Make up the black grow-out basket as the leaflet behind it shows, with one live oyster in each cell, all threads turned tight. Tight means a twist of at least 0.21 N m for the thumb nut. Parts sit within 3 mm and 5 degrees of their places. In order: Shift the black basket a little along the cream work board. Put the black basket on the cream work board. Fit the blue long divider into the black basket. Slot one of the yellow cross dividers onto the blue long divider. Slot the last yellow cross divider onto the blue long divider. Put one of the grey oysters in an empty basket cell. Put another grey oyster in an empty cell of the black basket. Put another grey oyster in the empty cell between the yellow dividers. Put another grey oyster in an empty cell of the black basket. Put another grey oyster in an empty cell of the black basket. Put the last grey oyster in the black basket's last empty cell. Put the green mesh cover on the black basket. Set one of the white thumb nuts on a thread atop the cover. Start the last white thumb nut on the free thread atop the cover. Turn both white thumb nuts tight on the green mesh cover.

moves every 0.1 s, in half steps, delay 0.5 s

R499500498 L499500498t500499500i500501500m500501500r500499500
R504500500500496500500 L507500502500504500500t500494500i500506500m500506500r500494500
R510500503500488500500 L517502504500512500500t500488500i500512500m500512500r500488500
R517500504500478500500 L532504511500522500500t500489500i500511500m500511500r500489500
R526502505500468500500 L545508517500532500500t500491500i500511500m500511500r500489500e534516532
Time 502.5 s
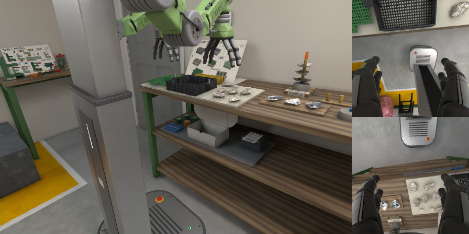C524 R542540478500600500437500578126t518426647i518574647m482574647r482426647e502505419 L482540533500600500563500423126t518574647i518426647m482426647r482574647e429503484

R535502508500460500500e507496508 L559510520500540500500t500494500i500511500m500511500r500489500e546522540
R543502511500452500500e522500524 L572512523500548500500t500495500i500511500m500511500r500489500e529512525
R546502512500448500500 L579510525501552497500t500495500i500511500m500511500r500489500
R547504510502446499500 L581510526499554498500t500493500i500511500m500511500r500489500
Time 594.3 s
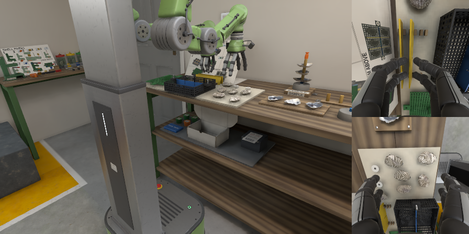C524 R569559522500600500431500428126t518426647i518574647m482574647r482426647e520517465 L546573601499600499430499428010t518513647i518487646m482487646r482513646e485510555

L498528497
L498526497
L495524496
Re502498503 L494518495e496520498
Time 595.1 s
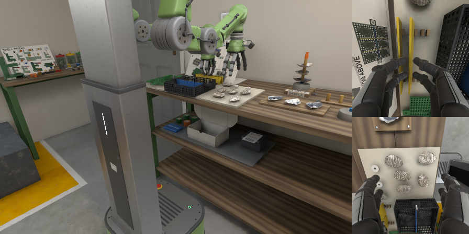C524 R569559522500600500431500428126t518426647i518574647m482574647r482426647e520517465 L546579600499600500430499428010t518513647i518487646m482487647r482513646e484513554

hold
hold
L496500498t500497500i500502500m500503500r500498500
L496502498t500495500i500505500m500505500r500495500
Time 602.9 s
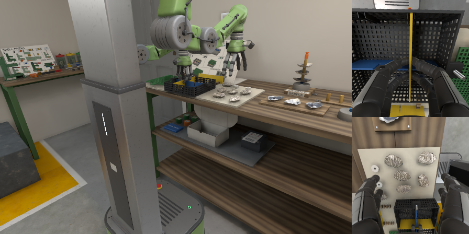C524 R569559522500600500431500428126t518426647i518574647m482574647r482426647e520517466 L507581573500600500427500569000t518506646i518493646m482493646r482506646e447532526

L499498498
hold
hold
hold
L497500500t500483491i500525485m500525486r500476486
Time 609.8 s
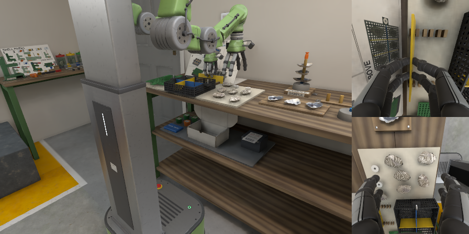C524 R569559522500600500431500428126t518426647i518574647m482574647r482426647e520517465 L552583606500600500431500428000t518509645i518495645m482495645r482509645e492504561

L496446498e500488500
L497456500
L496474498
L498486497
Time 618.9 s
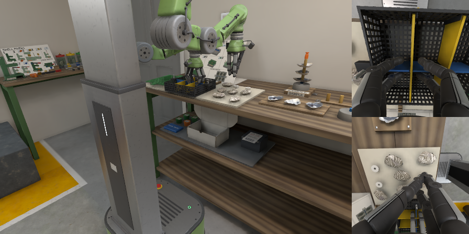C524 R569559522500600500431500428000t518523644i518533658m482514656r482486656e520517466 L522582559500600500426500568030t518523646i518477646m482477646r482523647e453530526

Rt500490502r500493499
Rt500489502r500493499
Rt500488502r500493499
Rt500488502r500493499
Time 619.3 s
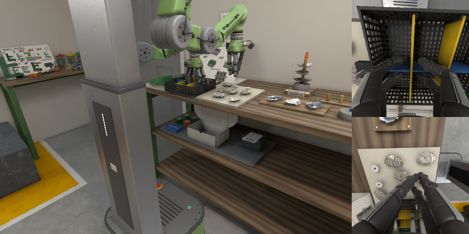C524 R569559522500600500431500428000t518512649i518523658m482509656r482481656e520517466 L522582559500600500426500568030t518523646i518477646m482477646r482523647e453530526

Rt500487501r500493498
Rt500487501r500493498
Rt500487500r500492498
Rt500485500r500489498
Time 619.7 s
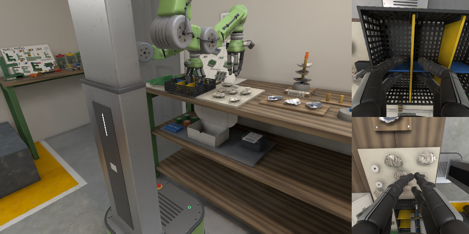C524 R569559522500600500431500428000t518501651i518516657m482509656r482474655e520517466 L522582559500600500426500568030t518523646i518477646m482477646r482523647e453530526

Rt500484500r500488498
Rt500482499r500487498
Rt500482498r500487498
R498498497t500482497r500487497
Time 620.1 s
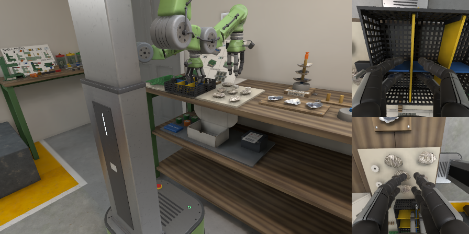C524 R569559522500600500431500428016t518483653i518515657m482509656r482465653e520517466 L522582559500600500426500568030t518523646i518477646m482477646r482523647e453530526

Rt500480496r500487497
Rt500482496r500490497
Rt500488497
Rt500493498
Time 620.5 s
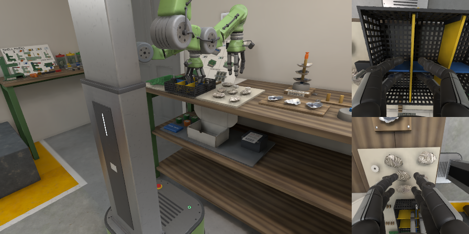C524 R569559522500600500431500428037t518463652i518515657m482509656r482452651e520517466 L522582559500600500426500568030t518523646i518477646m482477646r482523647e453530526

R495502503500498500500t500496499 L499492498
R488506514500492500500 L499476498
R474510526500486500500 L496458501
R463514538500478500500 L493442505
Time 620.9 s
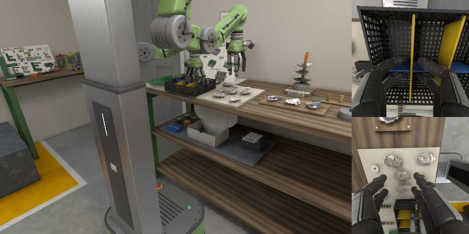C524 R569559521500600500431500428060t518439648i518515657m482509656r482438647e520517465 L522582559500600500426500568030t518523646i518477646m482477646r482523647e453530526

R454520550502472499500 L482442523499500498500
R447526557502468499500 L462458554499502498500
R451532555502470499500 L445480578
R465542537500480500500 L439492590500502500500
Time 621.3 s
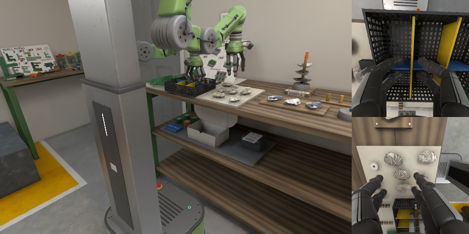C524 R567560524500600500433500425065t518434647i518515657m482509656r482436647e520517466 L522579559500600500426500568030t518523646i518477646m482477646r482523647e453529526

R481544518500490500500 L437498591
R492536506 L437500591501504502500
R499522498 L438498588
Re500504497 L436498590503502500500e499510540
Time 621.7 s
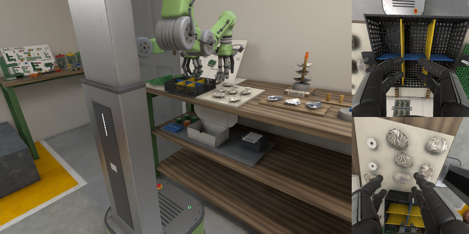C524 R558565534500600500450500413065t518434647i518515657m482509656r482436647e518519470 L516569567501600500427501568030t518523646i518477646m482477646r482523647e452525527

L436498590503502500500
L437498591
L439498590503502500500
R499500498 L441500586503502500500
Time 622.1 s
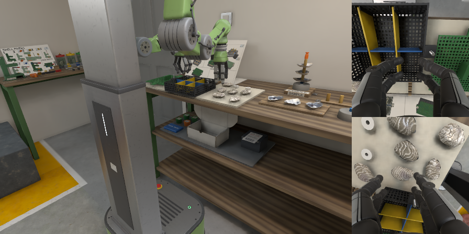C524 R554573539500600499457500410065t518434647i518515657m482509656r482436647e518523472 L505569584501600499428501569030t518523646i518477646m482477646r482523647e450525533

R499500498500498500500 L447504574501502502500
L457514557501502502500
L473522539
L488524518
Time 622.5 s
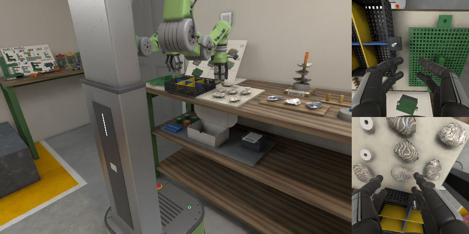C524 R554574538500600500456500410065t518434647i518515657m482509656r482436647e517524472 L490568606501600499429501571030t518523646i518477646m482477646r482523647e450525542

L497518502
L498510497
hold
L500498497
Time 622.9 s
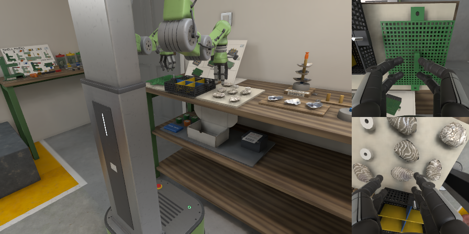C524 R554574539500600500457500410065t518434647i518515657m482509656r482436647e517524472 L479571621500600499430501572030t518523646i518477646m482477646r482523647e449525552

hold
hold
hold
R500498497 L500498497
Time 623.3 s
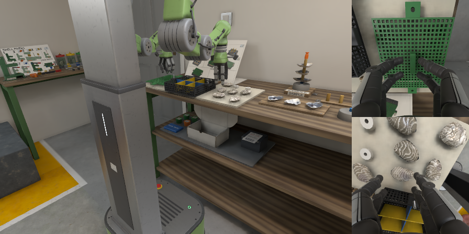C524 R554574538500600500457500410065t518434647i518515657m482509656r482436647e517524472 L478574623500600500430500572030t518523646i518477646m482477646r482523647e449527553

R502498496
L500498497
hold
L500498497
R499500498t500499500
R499512498497504502500
R499526498492508503500t500499500
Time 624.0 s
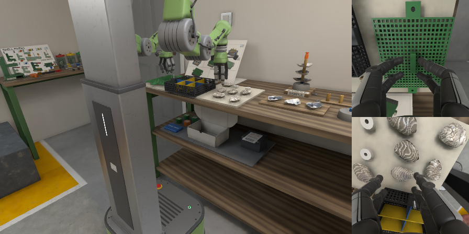C524 R554574538500600500457500410065t518434647i518515657m482509656r482436647e517524472 L479574623500600500430500572030t518523646i518477646m482477646r482523647e449527553

R500540500492508503500t500499500
R499550498493506505500t500498500
R499548498
R500536500t500498500
R503520505
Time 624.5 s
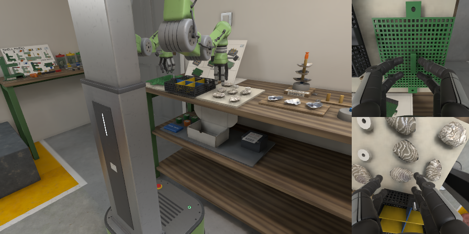C524 R554576538499600498455498411066t518433647i518515657m482509656r482436647e518524472 L479574623500600500430500572030t518523646i518477646m482477646r482523647e449527553

R506508508
R505502507
R502498503
hold
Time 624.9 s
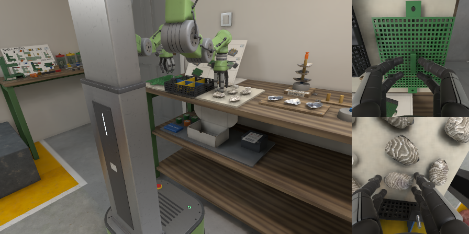C524 R554586539496600494452493412068t518431647i518515657m482509656r482436647e519527475 L479574623500600500430500572030t518523646i518477646m482477646r482523647e449527553

hold
hold
Rt500504501r500503501
Rt500505501
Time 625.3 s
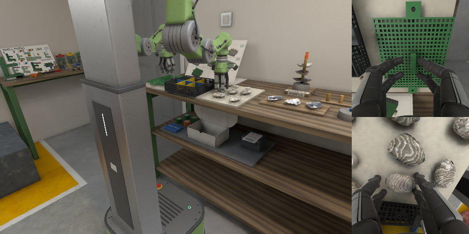C524 R555588540497600494452493412070t518430647i518515657m482509656r482436647e520528476 L479574623500600500430500572030t518523646i518477646m482477646r482523647e449527553

Rt500505501r500503501
Rt500505501r500503501
Rt500505501r500503501
Rt500505501r500503501
Rt500505501r500503501
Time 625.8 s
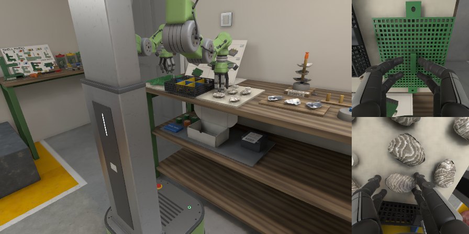C524 R555588540497600494452493412069t518430647i518515657m482509656r482436647e520528476 L479574623500600500430500572030t518523646i518477646m482477646r482523647e449527553

Rt500505501r500503501
Rt500505501r500503501
Rt500505501r500503501
Rt500506501r500503500
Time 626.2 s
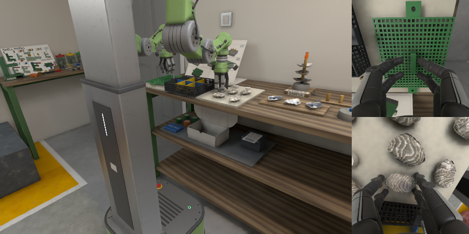C524 R555588540497600494452493412062t518437648i518515657m482509656r482440648e520528476 L479574623500600500430500572030t518523646i518477646m482477646r482523647e449527553

Rt500506501r500503500
Rt500504500r500503500
Rm500497499r500503500
Rr500503500
